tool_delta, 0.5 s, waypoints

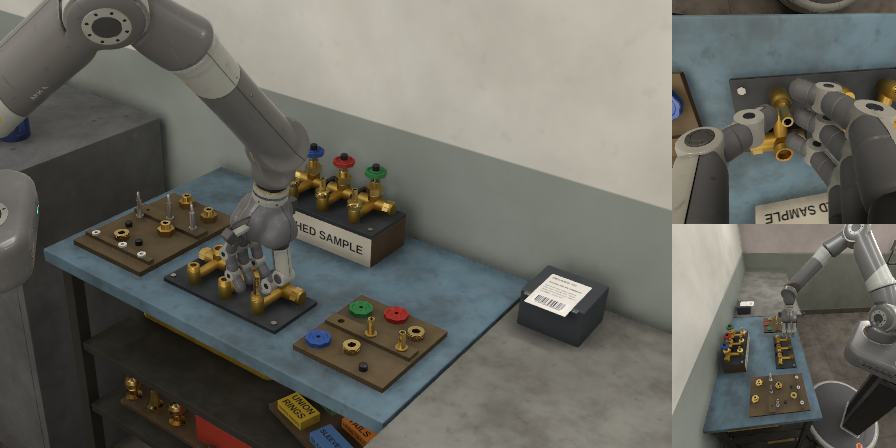R -118 836 1331, -13 98 11, -74 -17 65, 15, tips 0 -19 175, 30 13 177, 0 20 179, -30 13 177. Base. Camera 917, 1 48 88, 100 -2 0

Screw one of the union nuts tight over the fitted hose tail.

R481469463504499504537t500480500i500523501m500518499r500523501 B500500500
